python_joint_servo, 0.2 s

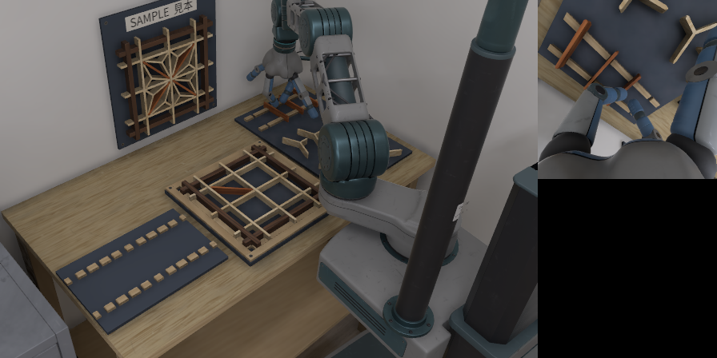R joints -27 51 51 62 -2 66 -119, 676 -125 867, 3 1 -100, -11 99 0, 9, tips 0 -14 157, 129 0 133, 0 14 158, -121 0 140. Torso joints 560. Base. Camera -408 785 1759, 59 -49 -64, -60 -80 5
arm.servo_j([-0.477, 0.895, 0.888, 1.087, -0.036, 1.144, -2.069])
arm.gripper.move(0.009)
arm.move_thumb(0.000, -0.014, 0.157)
arm.move_index(0.129, 0.000, 0.133)
arm.move_middle(0.000, 0.014, 0.158)
arm.move_ring(-0.121, 0.000, 0.140)
torso.move(0.560)
base.move(0.000, 0.000, 0.000)

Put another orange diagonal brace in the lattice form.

arm.servo_j([-0.472, 0.888, 0.915, 1.086, -0.026, 1.112, -2.068])
arm.gripper.move(0.008)
arm.move_thumb(0.000, -0.013, 0.158)
arm.move_index(0.128, 0.000, 0.133)
